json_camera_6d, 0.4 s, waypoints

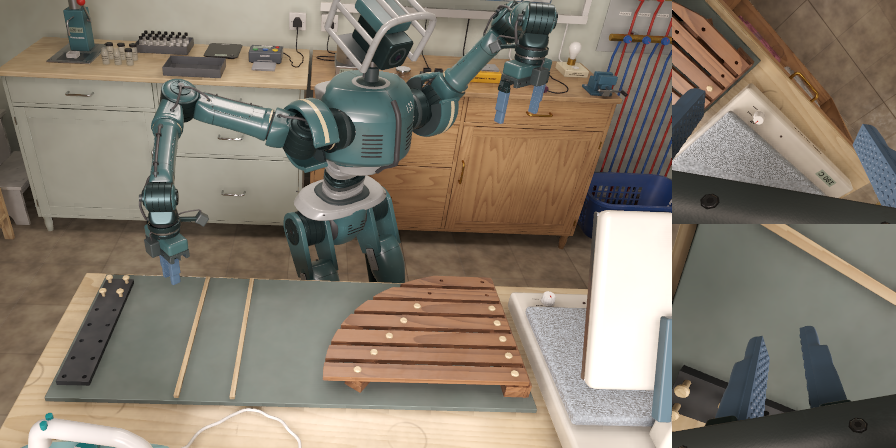R -378 118 1347, -5 83 55, 68 43 -60, 25. L 416 -256 1343, -5 84 54, 81 -29 52, 110. Base. Camera 952, 5 -83 -55
{"right": {"position": [-0.378, 0.118, 1.347], "rotation": [0.735, -0.345, 0.584, 0.676, 0.431, -0.597], "gripper": 0.025}, "left": {"position": [0.416, -0.256, 1.343], "rotation": [-0.588, -0.465, 0.662, 0.807, -0.287, 0.516], "gripper": 0.110}, "base": [0.000, 0.000, 0.000]}

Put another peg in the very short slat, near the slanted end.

{"right": {"position": [-0.507, 0.137, 1.365], "rotation": [0.920, -0.170, 0.353, 0.388, 0.525, -0.757], "gripper": 0.025}, "left": {"position": [0.416, -0.256, 1.343], "rotation": [-0.588, -0.465, 0.662, 0.807, -0.288, 0.516], "gripper": 0.110}, "base": [0.000, 0.000, 0.000]}
